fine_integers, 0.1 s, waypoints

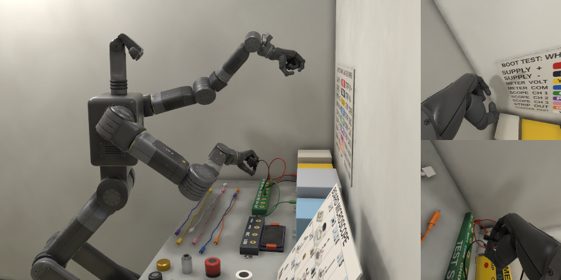R 553 85 850, 70 -1 -71, 35 88 33, 0, tips 18 36 106, 19 57 107, 6 45 62, -10 43 56, -22 42 51. L 724 55 1259, 38 -20 -90, -91 -26 -33, 8, tips 18 -30 106, 18 -64 108, 6 -43 74, -10 -40 66, -22 -39 59. Base. Camera 267 -1493 1339, 6 98 -21, 100 -7 -5
55340,8522,85027,5935,22991,2295,42,1762,3573,10578,1851,5732,10706,631,4498,6225,-1026,4275,5606,-2176,4153,5122,72412,5452,125852,-23350,18658,-6673,845,1758,-3009,10598,1758,-6404,10833,613,-4304,7410,-982,-4032,6602,-2162,-3889,5932,0,0,0

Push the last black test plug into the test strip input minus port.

56054,9254,84954,4866,22734,2077,38,1786,4225,10253,1953,5137,10393,635,4472,6240,-1051,4278,5573,-2124,4121,5161,72394,5362,125834,-23352,18647,-6721,944,1767,-3014,10597,1706,-6463,10715,656,-4307,7452,-991,-4064,6522,-2140,-3876,5883,-20,-43,-3
